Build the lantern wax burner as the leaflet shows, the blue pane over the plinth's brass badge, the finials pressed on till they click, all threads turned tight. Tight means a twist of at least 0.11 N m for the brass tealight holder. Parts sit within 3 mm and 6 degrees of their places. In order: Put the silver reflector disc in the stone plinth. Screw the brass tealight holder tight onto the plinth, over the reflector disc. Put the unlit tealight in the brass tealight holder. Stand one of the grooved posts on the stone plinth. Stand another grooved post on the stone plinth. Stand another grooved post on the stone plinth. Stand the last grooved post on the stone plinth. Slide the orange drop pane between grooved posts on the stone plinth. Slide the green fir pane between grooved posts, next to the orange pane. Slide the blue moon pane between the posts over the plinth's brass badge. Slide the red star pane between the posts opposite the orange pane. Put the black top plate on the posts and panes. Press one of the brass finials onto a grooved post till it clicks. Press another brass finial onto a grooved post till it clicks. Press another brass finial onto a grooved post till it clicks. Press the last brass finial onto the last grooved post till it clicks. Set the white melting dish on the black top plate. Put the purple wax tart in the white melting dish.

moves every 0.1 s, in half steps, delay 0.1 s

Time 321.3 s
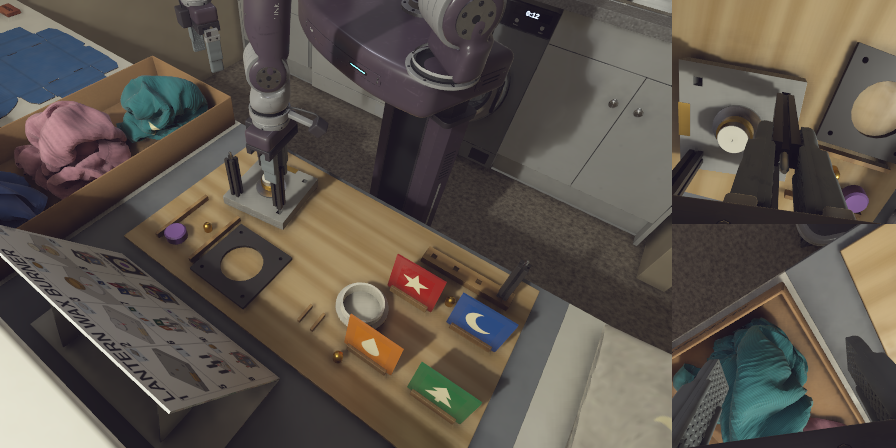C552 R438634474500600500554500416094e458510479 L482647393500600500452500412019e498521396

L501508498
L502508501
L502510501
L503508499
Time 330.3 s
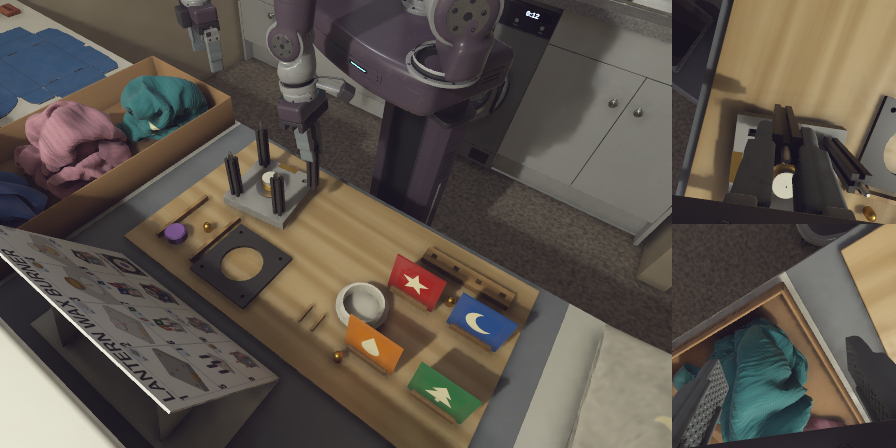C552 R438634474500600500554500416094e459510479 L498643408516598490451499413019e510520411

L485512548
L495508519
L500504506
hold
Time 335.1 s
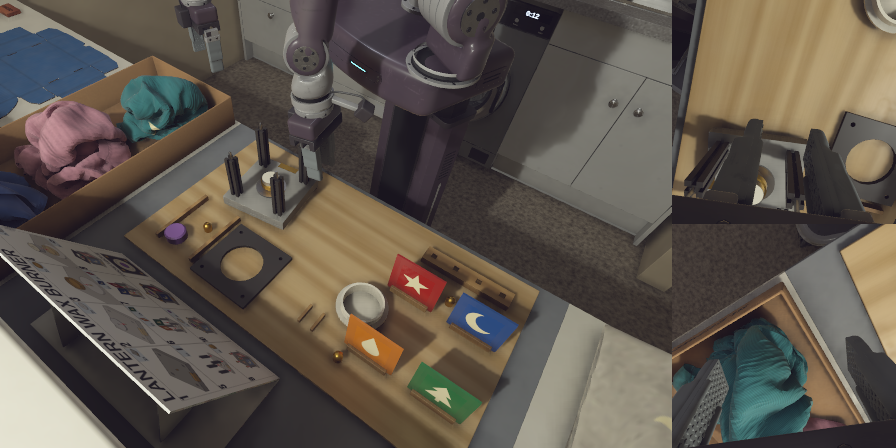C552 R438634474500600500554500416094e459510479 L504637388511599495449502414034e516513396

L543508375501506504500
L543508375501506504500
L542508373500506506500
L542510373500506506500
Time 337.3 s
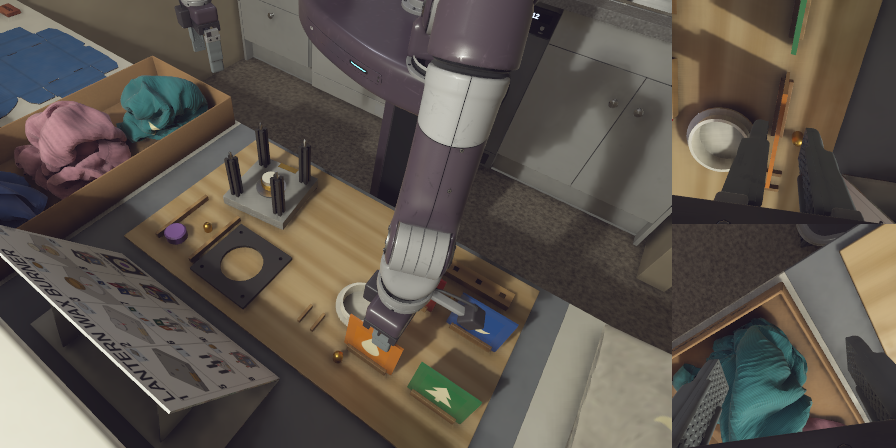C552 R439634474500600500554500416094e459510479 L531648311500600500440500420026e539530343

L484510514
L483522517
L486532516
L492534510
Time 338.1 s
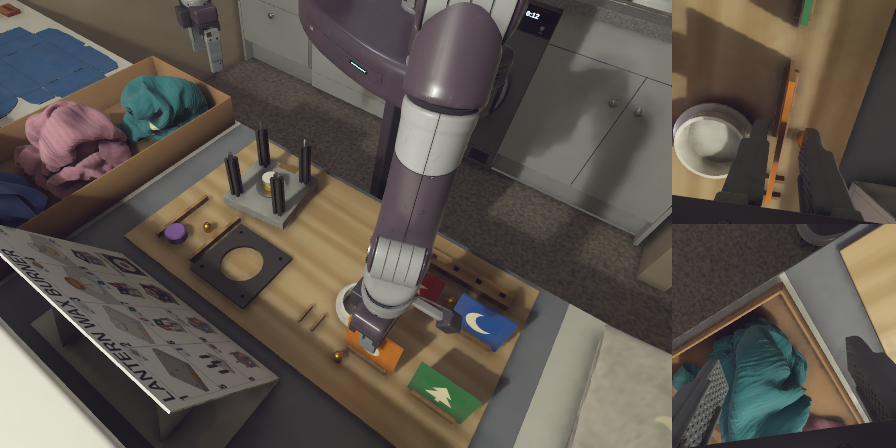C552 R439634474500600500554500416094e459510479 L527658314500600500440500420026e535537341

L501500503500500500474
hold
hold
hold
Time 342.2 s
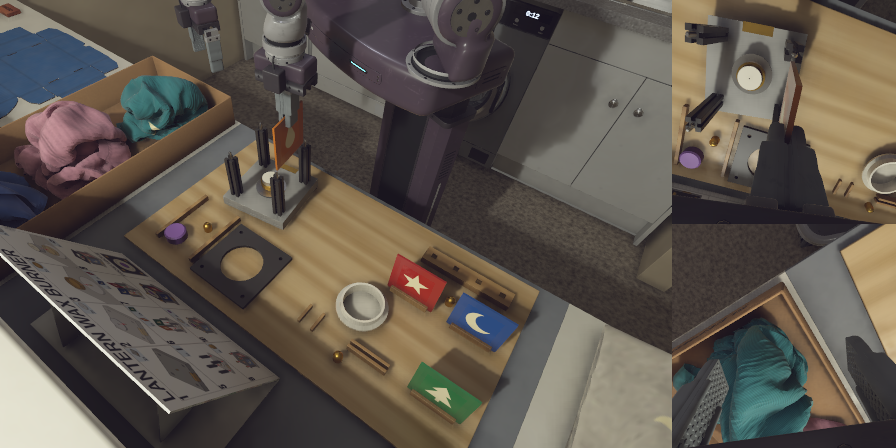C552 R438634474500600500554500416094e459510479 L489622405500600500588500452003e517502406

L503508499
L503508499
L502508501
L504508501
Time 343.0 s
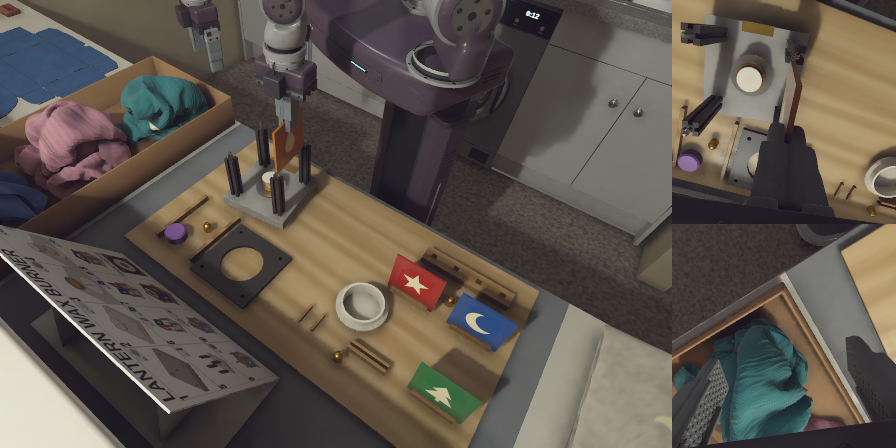C552 R439634474500600500554500416094e459510479 L488625405499600500588501452003e514504406

hold
hold
hold
L504498499
L506496500500498500500
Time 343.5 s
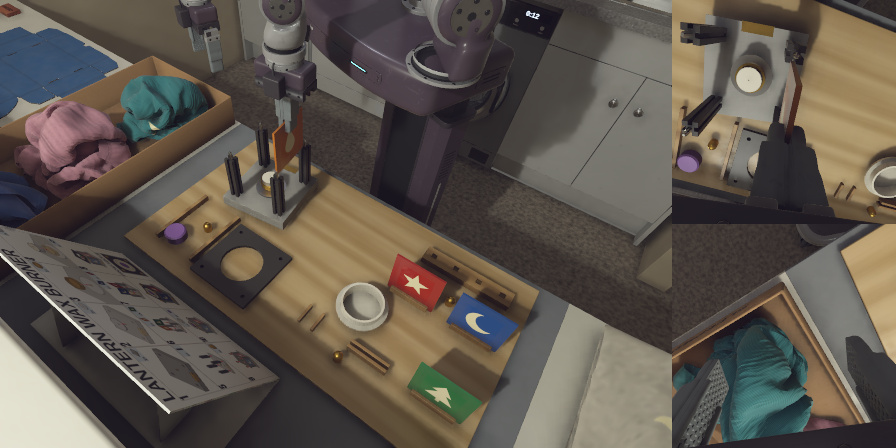C552 R438634474500600500554500416094e459510479 L488625405500600500588500452003e514504406

L506494500
L504496501
L502500501
L502504501
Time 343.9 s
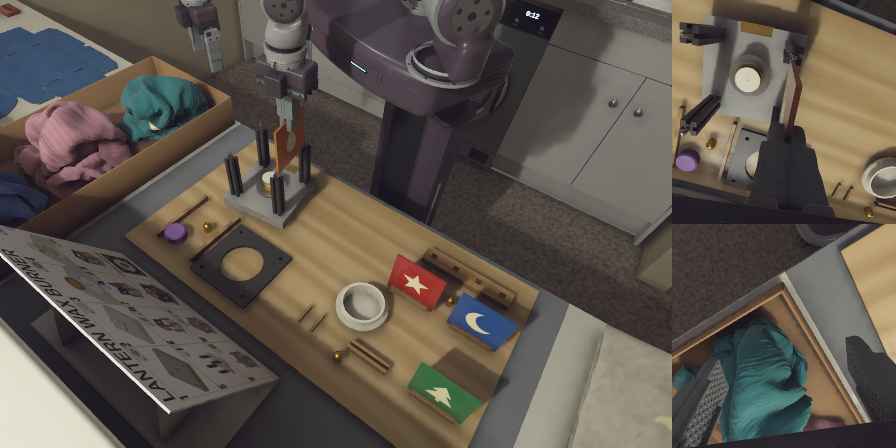C552 R438634474500600500554500416094e459510479 L489625405500600500588500453003e515503406

L502506501
L503506499
L504504499
hold
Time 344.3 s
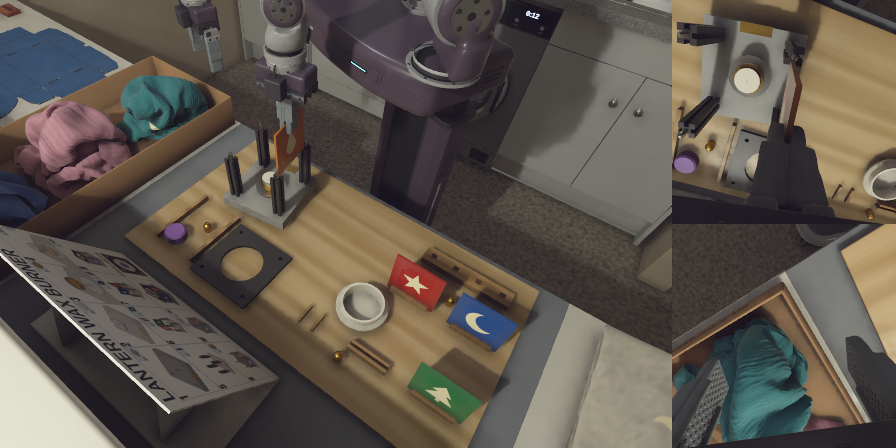C552 R438634474500600500554500416094e459510479 L489627405500600500588500453003e513504406

L502500501
hold
hold
L503512499
L503530499
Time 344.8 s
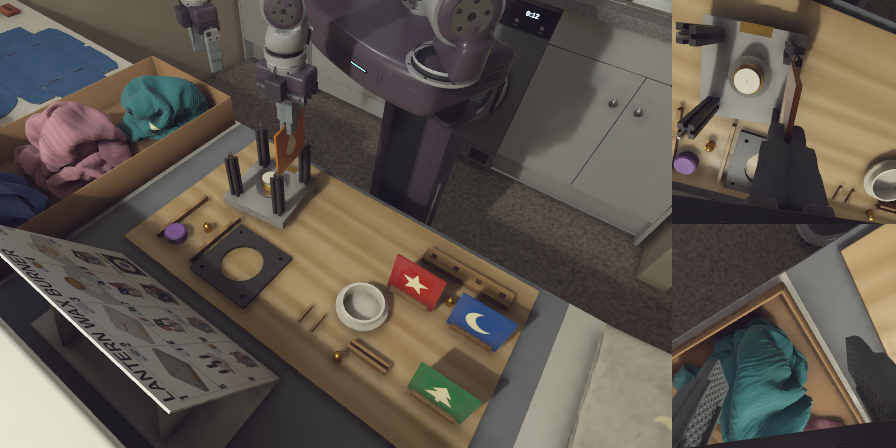C552 R438634474500600500554500416094e459510479 L489627405500600500588500453003e513505406

L502550501
L502562501
L503566499
L503566499
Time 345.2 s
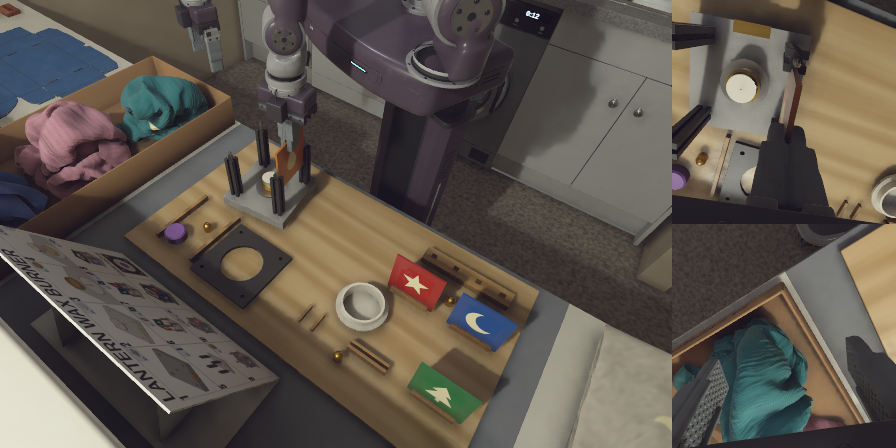C552 R438634474500600500554500416094e459510479 L489639405500600500588500453003e505512406

Re498500499 L504556501e477554498
L504544501
L504526499
L503512499
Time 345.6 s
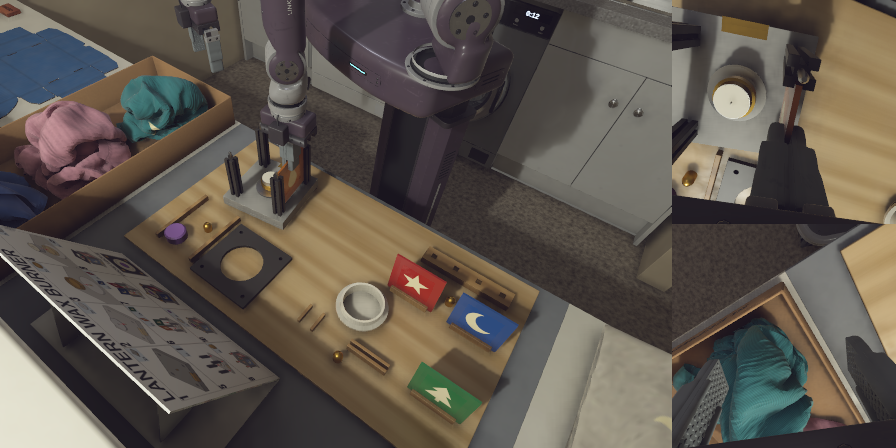C552 R438634474500600500554500416094e459510479 L489651405500600500588500453003e498524405

L502504501
hold
hold
hold
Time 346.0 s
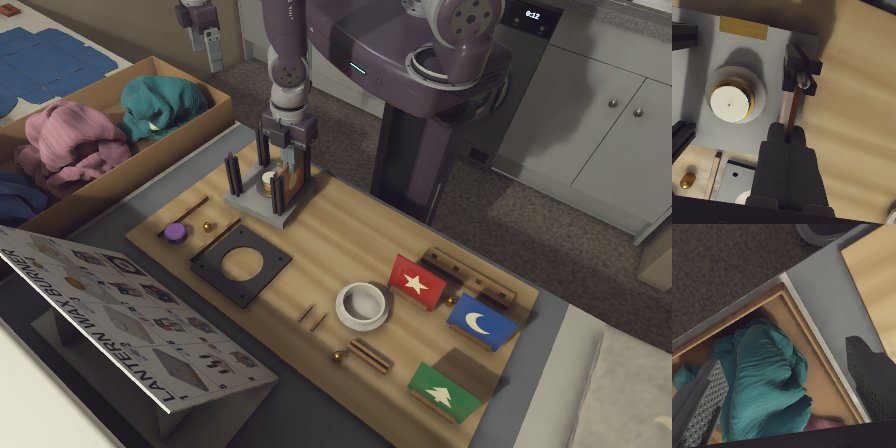C552 R438634474500600500554500416094e458510479 L489652405499600500588501453003e497526405

Re498500499 L503500499500500500517e522504499
hold
hold
hold
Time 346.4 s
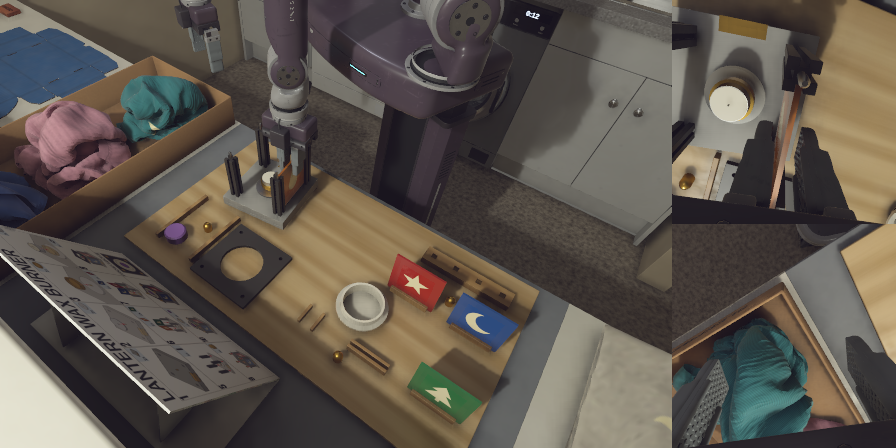C552 R438634474500600500554500416094e458510479 L489652405499600500588501453020e500526405

L502490501
L502476501
Re498500499 L504460501499500502500e531468503
L504450501e537458503
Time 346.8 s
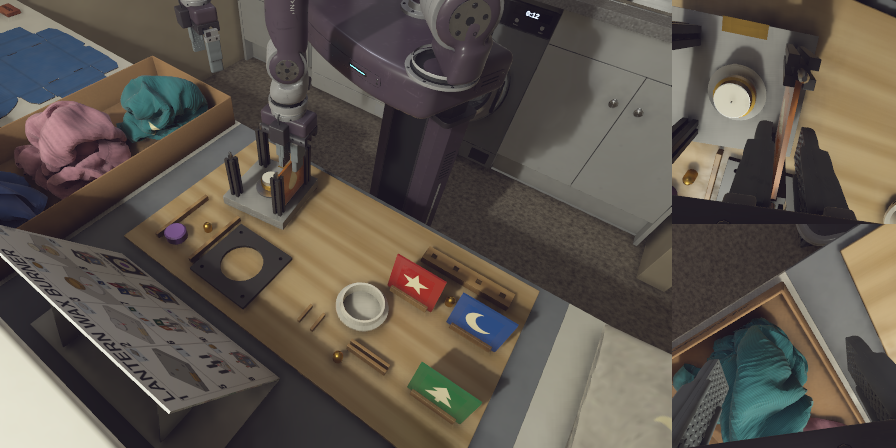C552 R438634474501600500554500416094e458510479 L489649405499600500588501453020e501524406

Re500500500 L512454485500504500500e534462489
L526468456500512500500e529470468
L544484426501522498500e530482445
L559492402501532498500e535488426
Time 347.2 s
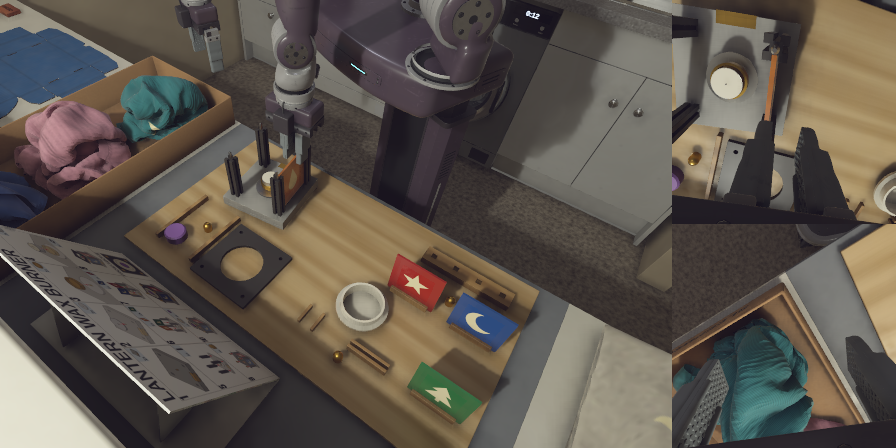C552 R438634475501600500554500416094e458510479 L492640399498600500585501448020e509516403

Re498500499 L568498388500540500500e547496417
L573500386498546499500e551500416
Re498500499 L574502389498552499500e554506422
Re496500499 L575504387498556499500e557510425
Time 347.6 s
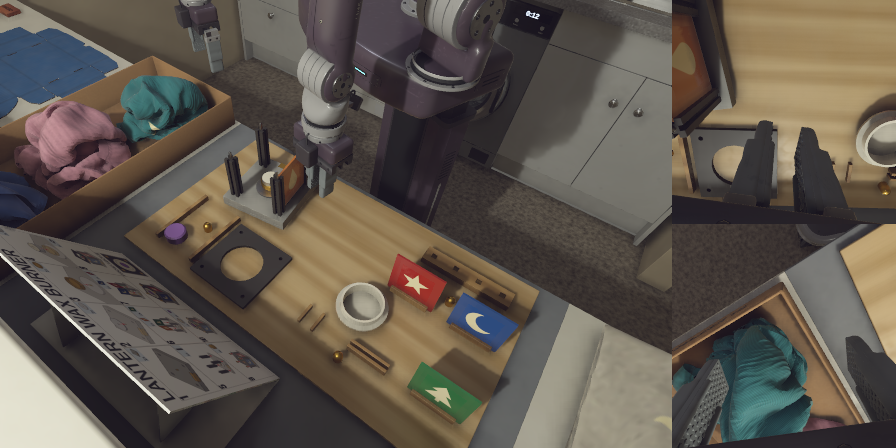C552 R439634474500600500554500416094e458509479 L506640375498600501565502424020e519515386

L571504385498558499500
L573506386496560499500
L573508386496560499506
L573508386497560497500
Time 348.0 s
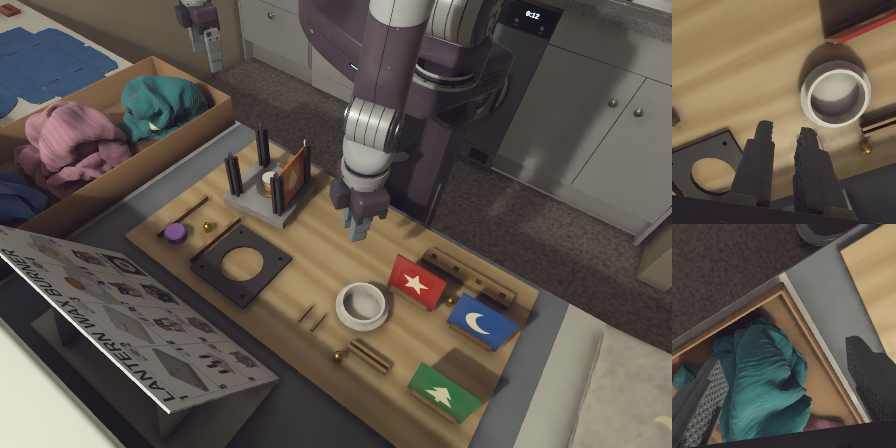C552 R439634474500600500554500416094e457509479 L521641351498600502527502404024e532517371

L571508385497560497500
L571508385496560499500
L571508385496558499500
L571508385496554499500
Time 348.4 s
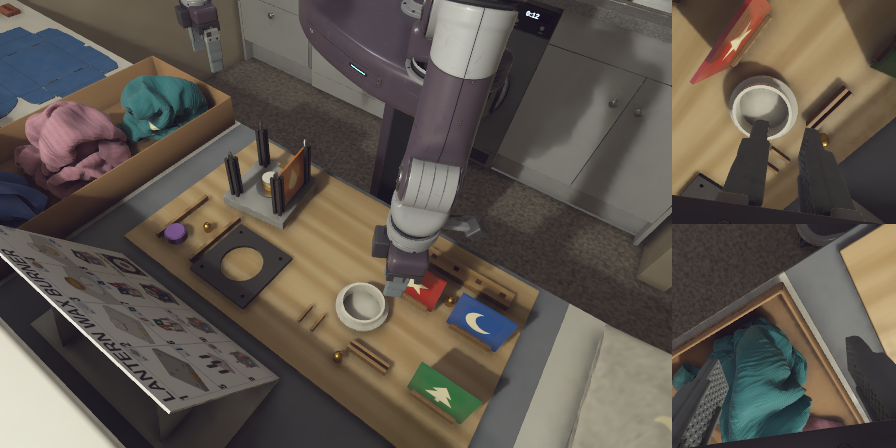C552 R439634474500600500554500416094e457509479 L536642326498600502483501401026e543522358

L571512385496550499500
L571514385496546499500
L565516396496538499500
L555518413496528499500
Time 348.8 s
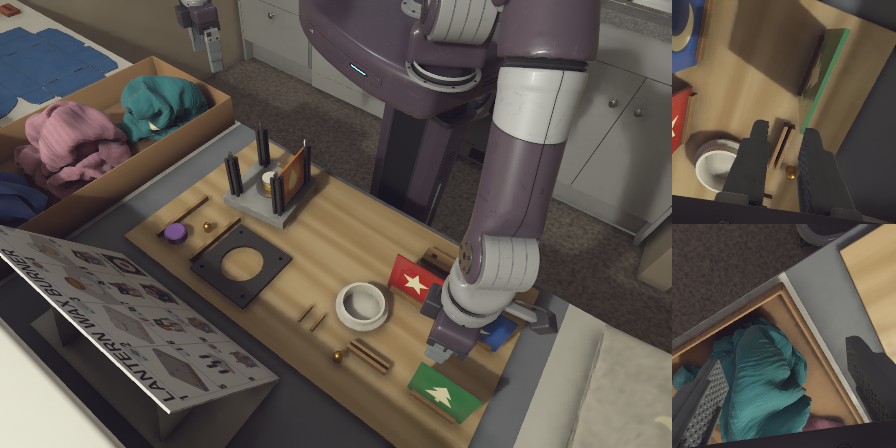C552 R439634474500600500554500416094e457509479 L550645302499600501450501413026e552532346

L538516441496518499500
L520510469498510499500
L508504490
hold
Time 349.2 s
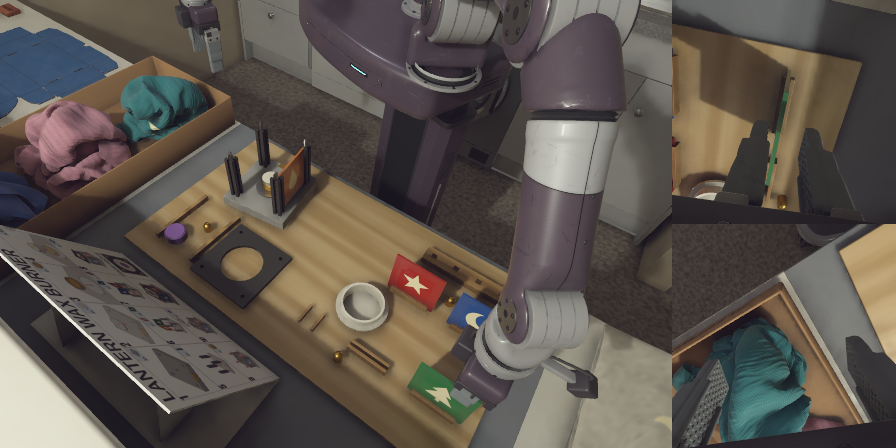C552 R439634474500600500554500416094e457509479 L557648291499600501440501420026e557541340

L502498501
L502498501498500499500
hold
hold
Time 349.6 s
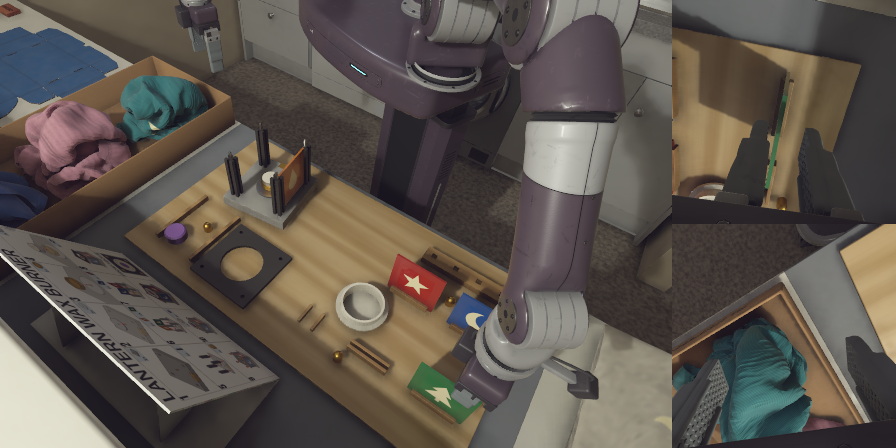C552 R439634474500600500554500416094e457509479 L557648291500600500440500420026e557541340

hold
hold
L498496506
hold
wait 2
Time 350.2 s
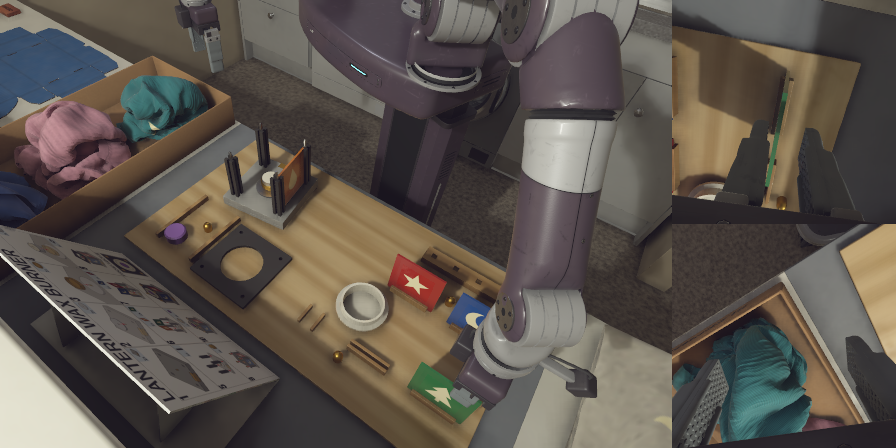C552 R439634474500600500554500416094e457509479 L557648291500600500440500420026e557541340

L494504511
L486512516
L484522515
L484530514
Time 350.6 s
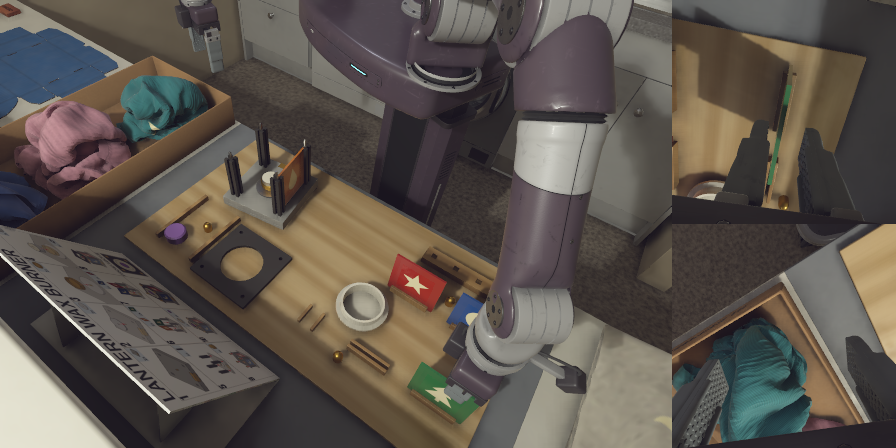C552 R439634474500600500554500416094e457509479 L555650293500600500440500420026e556541340

L491532507
L499528504
L501520503
L501510503
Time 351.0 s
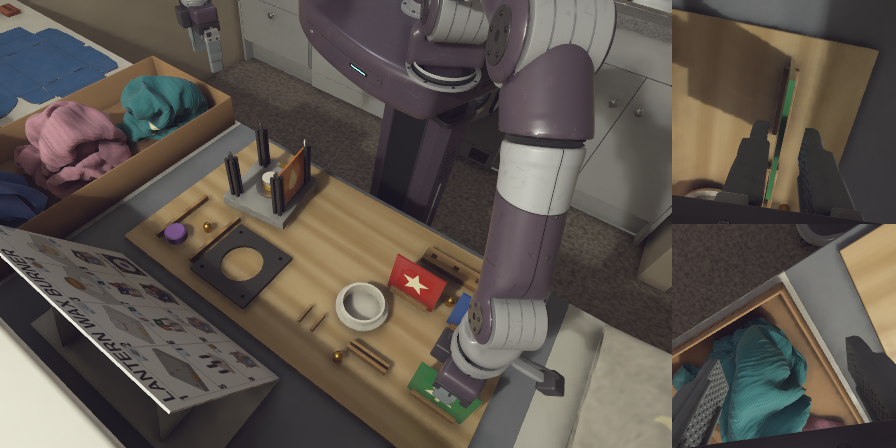C552 R439634474500600500554500416094e457509479 L553657294500600500440500420026e554546339

hold
L501500503500500500474
hold
hold
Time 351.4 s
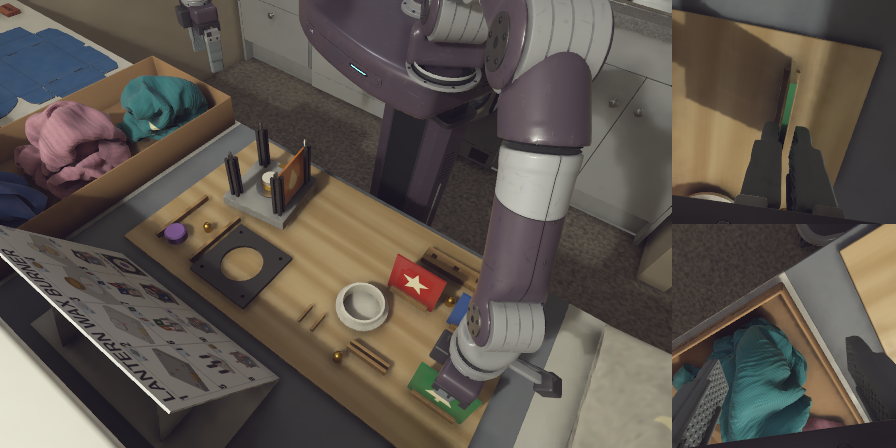C552 R439634474500600500554500416094e457509479 L553658294500600500440500420003e554547338

hold
L501494503
L501472503
L497448508
L478444530
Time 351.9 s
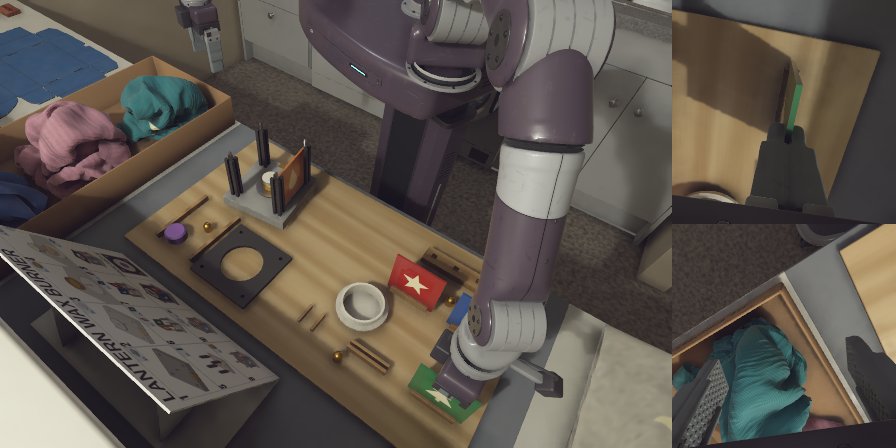C552 R439634474500600500554500416094e457509479 L553657294500600500440500420003e554546339

L458452557500498500500
L439456580
L427458595502498501500
L423460602502496501500
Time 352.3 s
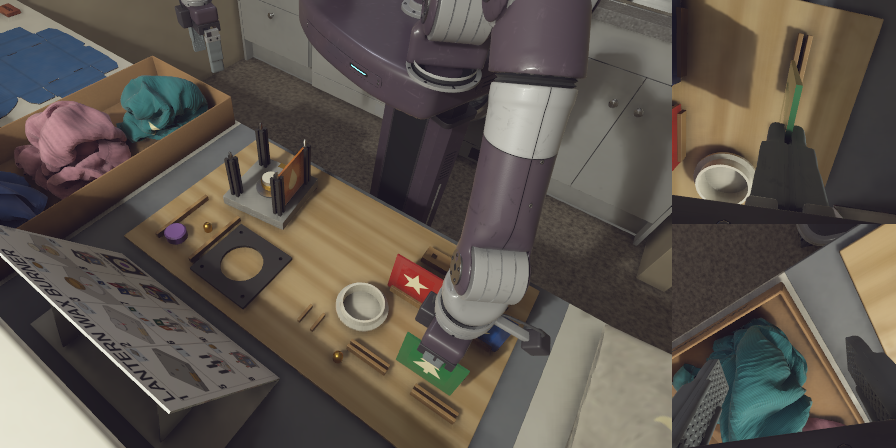C552 R439634474500600500554500416094e457509479 L545646304500600499441499419003e549533346

L423462602502496501500
L423464602502496501500
L423466602502496501500
L423466602502496501500
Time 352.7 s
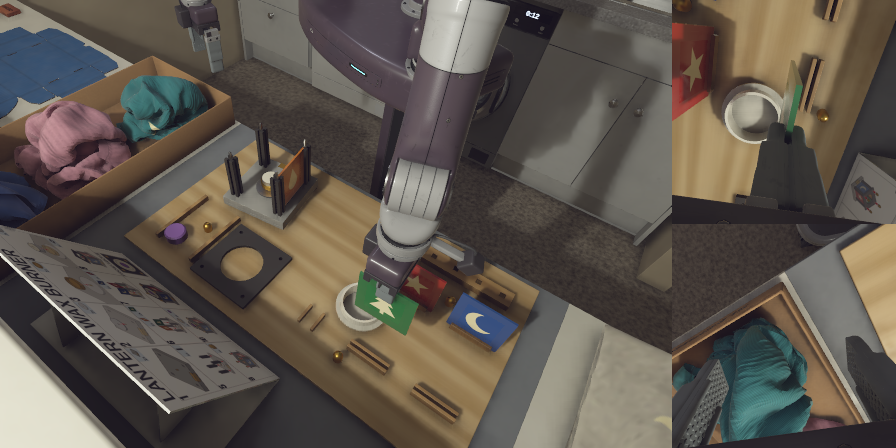C552 R439634474500600500554500416094e457509479 L528638326500600499443499418003e539521359

L422466604502494501500
L422468604504494501500
L422468604504496501500
L423470602502496501500
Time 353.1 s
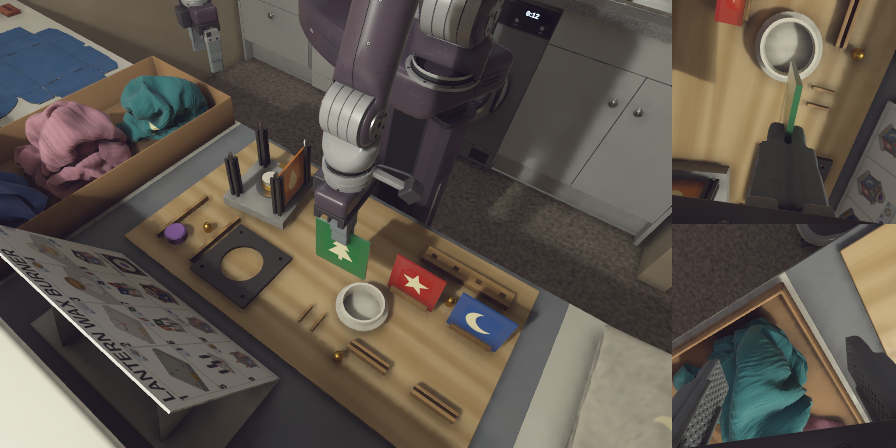C552 R439634474500600500554500416094e457509479 L513632345501600499446499416003e530513374

L421470601502494501500
L421470601
L423472602503496503500
L420474603503496503500
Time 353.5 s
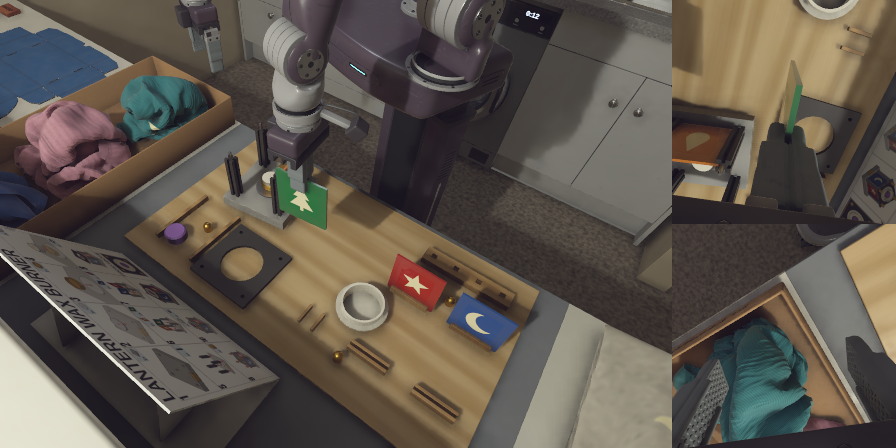C552 R438634474500600500554500416094e457509479 L494625369501600499450500414003e524509389

L420474603504496501500
L424478600502496501500
L429484589
L452492563
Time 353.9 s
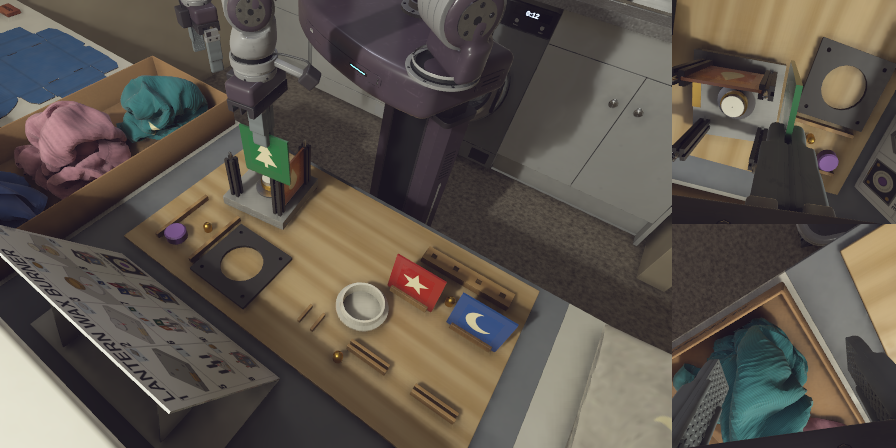C552 R438634474500600500554500416094e457509479 L477620390501600499452499412003e518508400

L478502532
L491510512
L499514502
L503508499
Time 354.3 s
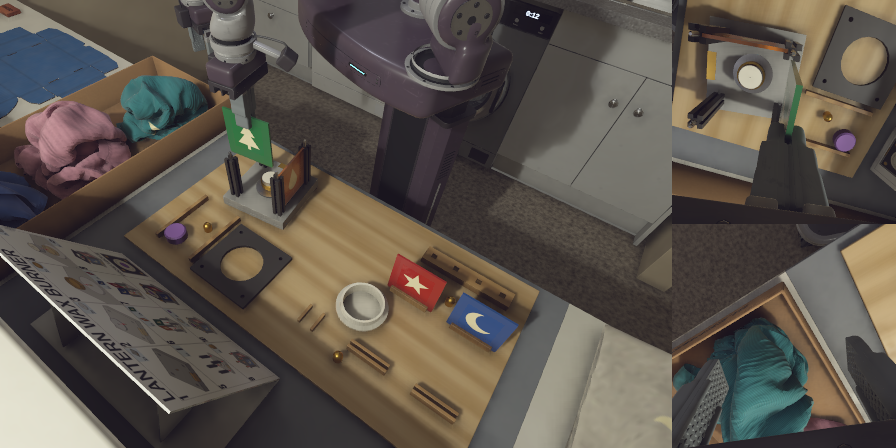C552 R438634474500600500554500416094e457509479 L470620399500600500452500412003e514510404

hold
hold
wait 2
L503500499
L503500497
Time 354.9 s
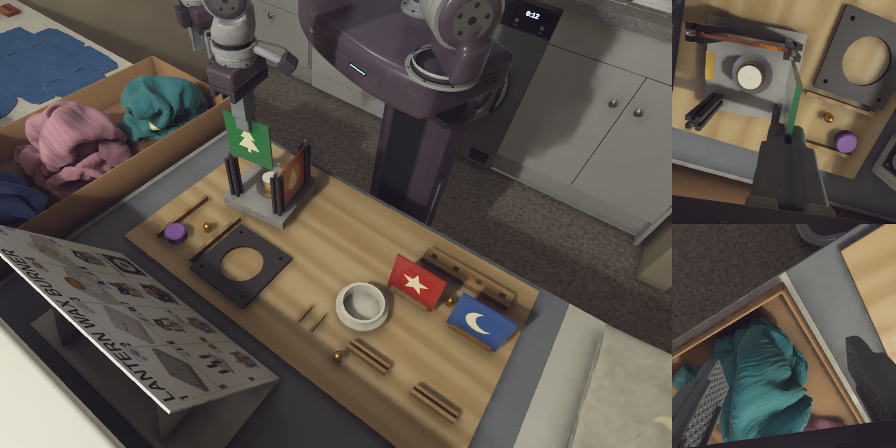C552 R438634474500600500554500416094e457509479 L470622399500600500452500412003e513510404

hold
hold
hold
L504500501
L504504501
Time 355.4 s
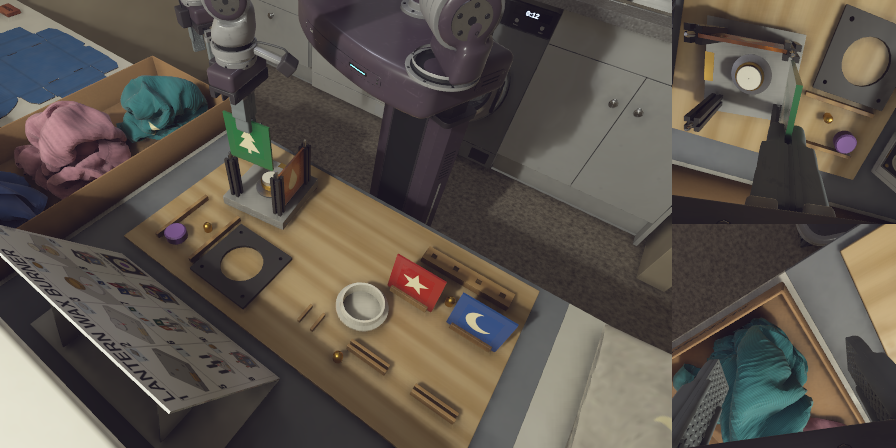C552 R438634474500600500554500416094e457509479 L470622399500600500452500412003e513510404

L504508501
L501508503
L501508503
L502508501
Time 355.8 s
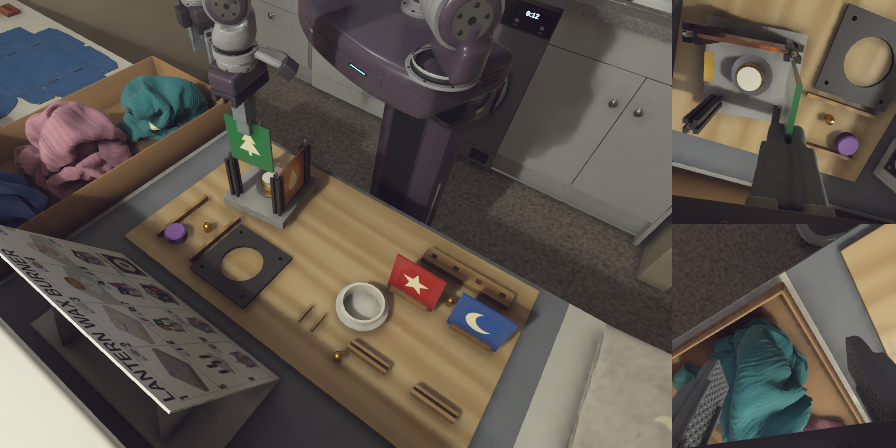C552 R438634474500600500554500416094e457509479 L470624399500600500452500412003e512511404

L503508499
L503506499
L503506499
L502506501
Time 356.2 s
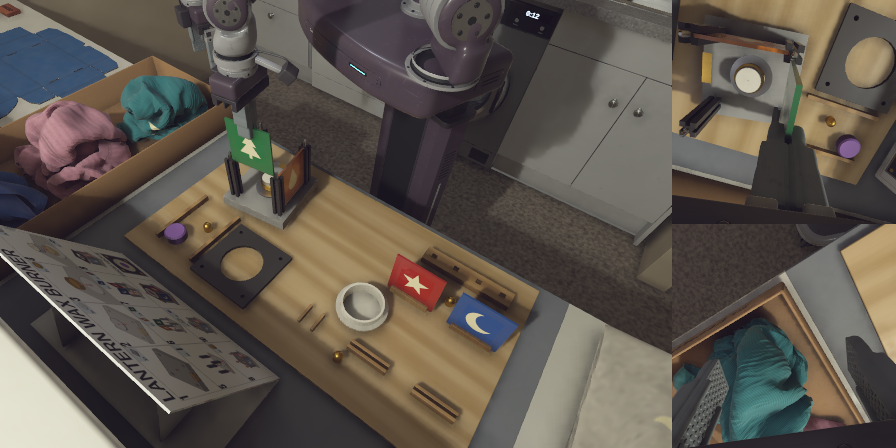C552 R438634474500600500554500416094e457509479 L470626399500600500452500412003e511513404

hold
hold
L504498499
hold
hold
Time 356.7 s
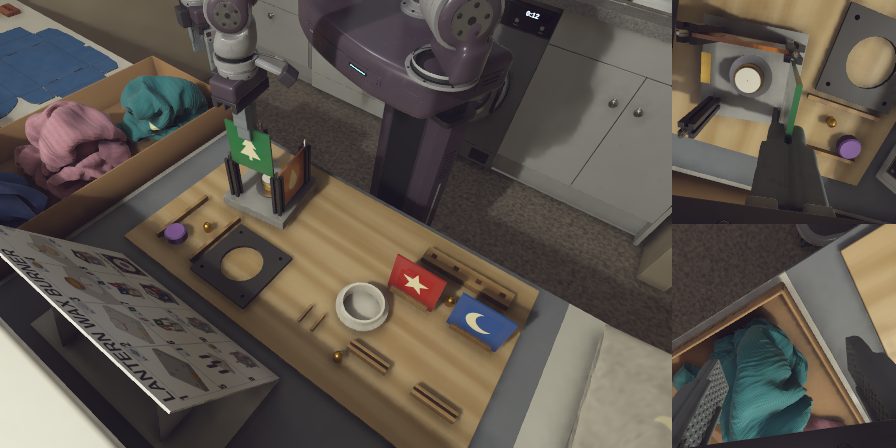C552 R438634474500600500554500416094e457509479 L470627399500600500452500412003e510513404

L502514501
L502532501
L503548499
L504560499
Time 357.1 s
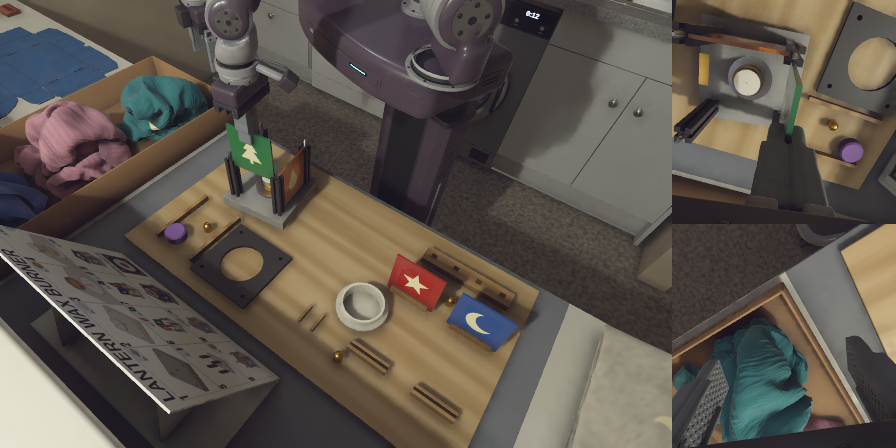C552 R439634474500600500554500416094e457509479 L470629400500600500452500412003e508515404

L504568501
L504568501
L502556501
L504542499
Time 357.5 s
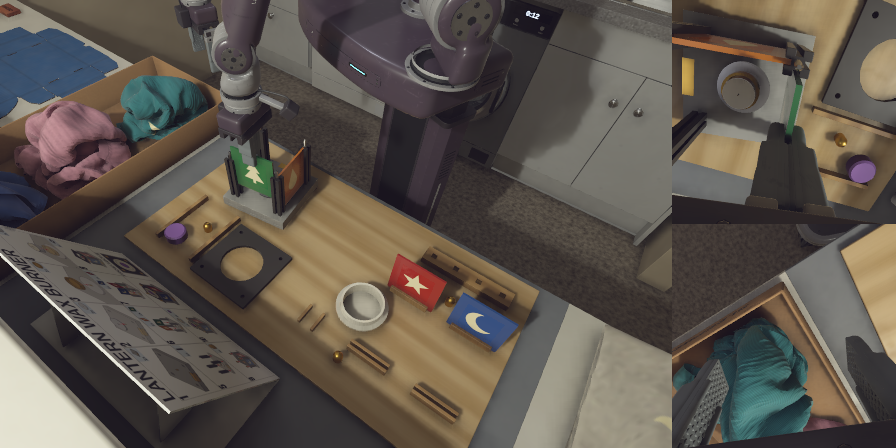C552 R438634474500600500554500416094e457509479 L470643399501600500453500412003e500525403

L504526499
L502514501
L502504501
hold
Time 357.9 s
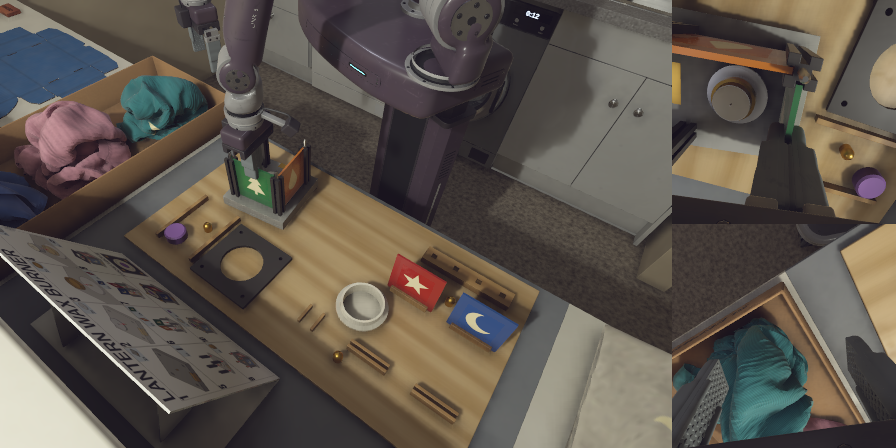C552 R438634474500600500554500416094e457509479 L470652399500600500453500412003e497531403

hold
L502498501
hold
hold
